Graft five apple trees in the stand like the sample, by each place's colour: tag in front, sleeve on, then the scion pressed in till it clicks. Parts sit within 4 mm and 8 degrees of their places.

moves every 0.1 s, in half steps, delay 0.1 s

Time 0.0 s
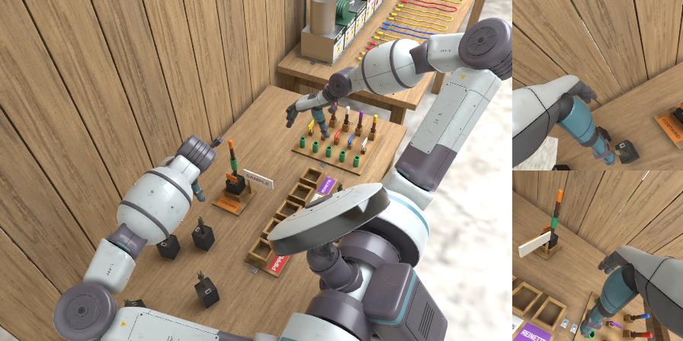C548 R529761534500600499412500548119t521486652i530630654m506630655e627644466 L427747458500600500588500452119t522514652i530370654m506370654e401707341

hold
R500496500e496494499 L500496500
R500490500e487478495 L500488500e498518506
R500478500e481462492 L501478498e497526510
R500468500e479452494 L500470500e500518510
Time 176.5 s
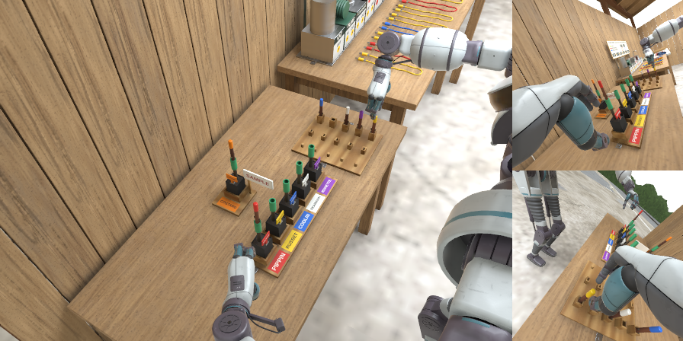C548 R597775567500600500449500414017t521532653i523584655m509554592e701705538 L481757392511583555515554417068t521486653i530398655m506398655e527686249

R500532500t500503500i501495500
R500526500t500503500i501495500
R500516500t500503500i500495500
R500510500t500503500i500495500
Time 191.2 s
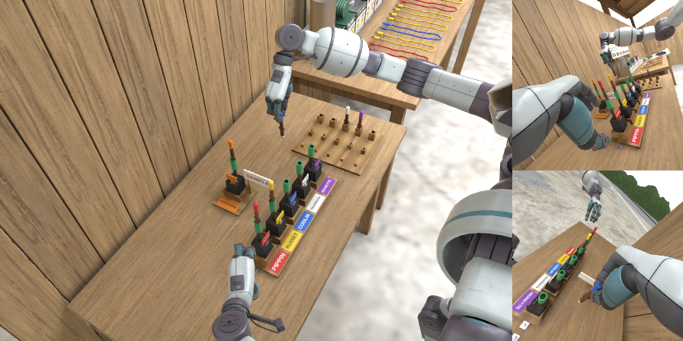C548 R504732517500600501452501412000t521543653i525572655m509555579e618713536 L481757392511583555515554417068t521486653i530398655m506398655e527686249

R504490378
R508488379497498500500
R507494384
R509500395
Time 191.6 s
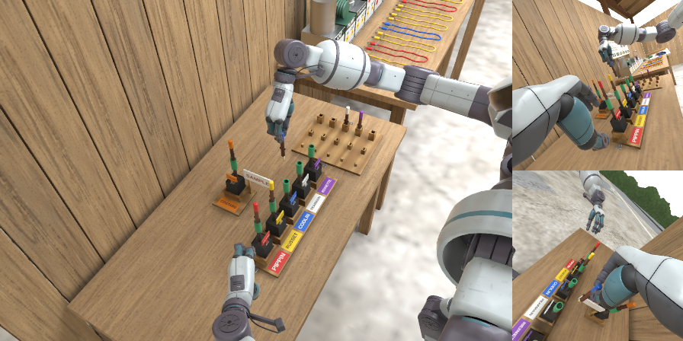C548 R505729491500600501452501412001t522543653i525573655m509556579e616717533 L481757392511583555515554417068t521486653i530398655m506398655e527686249

R506508421
R504516450
R502518478
R501514496
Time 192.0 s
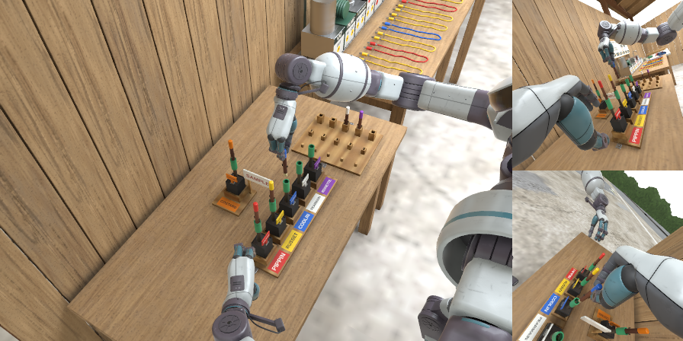C548 R506732476500600501452500412001t522543653i525573655m509556579e613722530 L481757392511583555515554417068t521486653i530398655m506398655e527686249

R500508500
hold
R500502500
hold
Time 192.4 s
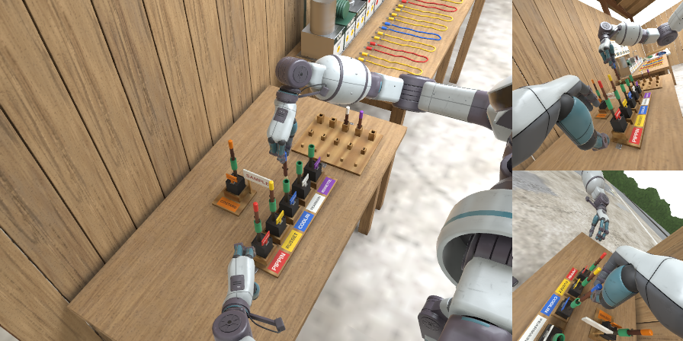C548 R506733476500600500452500412001t522543653i525573655m509556579e613722529 L481757392511583555515554417068t521486653i530398655m506398655e527686249

hold
hold
R502508501499498502500
R506518502498498503500
R506530502498500503500
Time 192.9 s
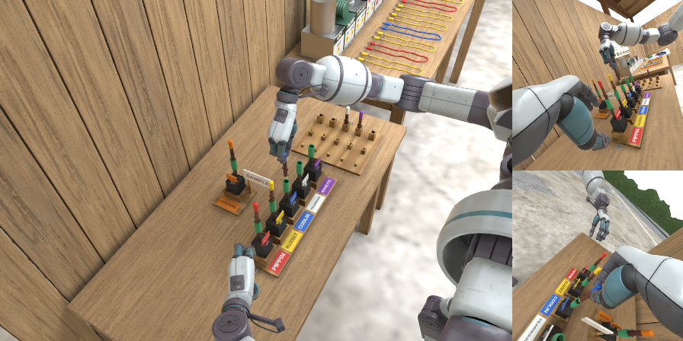C548 R506735476499600499453499412001t522543653i525573655m509556579e615724529 L481757392511583555515554417068t521486653i530398655m506398655e527686249

R504534501
R500534500e511508499
R498532499
R500526500
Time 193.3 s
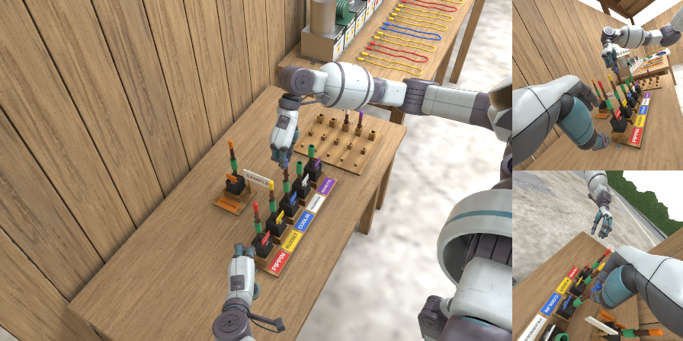C548 R506741476498600499453498412001t522543653i525573655m509556579e617726529 L481757392511583555515554417068t521486653i530398655m506398655e527686249

R501520498
R500508500t503510497i501490497
hold
hold
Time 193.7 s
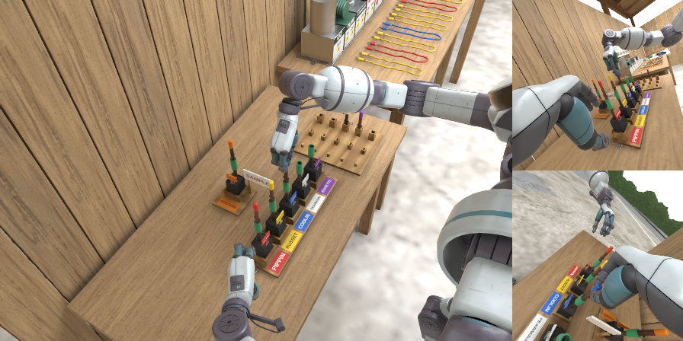C548 R507745476498600499453498412001t522543653i524573655m509556579e619728529 L481757392511583555515554417068t521486653i530398655m506398655e527687249

hold
R500498500t501505499i501495499
Rt499500500i501500500
R500498500t500499500i500501500
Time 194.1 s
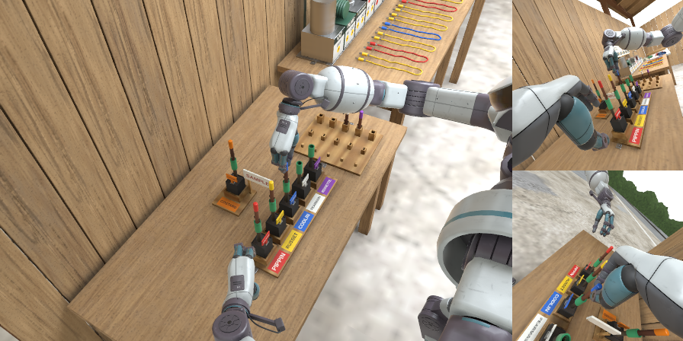C548 R506745476498600499453498412001t523543653i524573655m509556578e619728529 L481757392511583555515554417068t521486653i530398655m506398655e527687249

Rt500499500
Ri499501500
Rt500499500
Rt500495500i499505500m500500501
